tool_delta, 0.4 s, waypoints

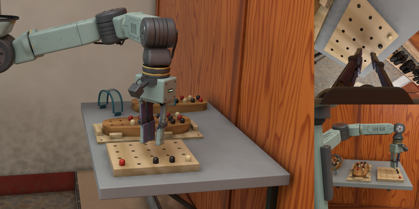R 3 386 1024, -1 100 0, 79 1 -61, 24. Camera 465, 1 29 96, 100 -3 0

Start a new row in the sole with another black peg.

R486521517499500500500
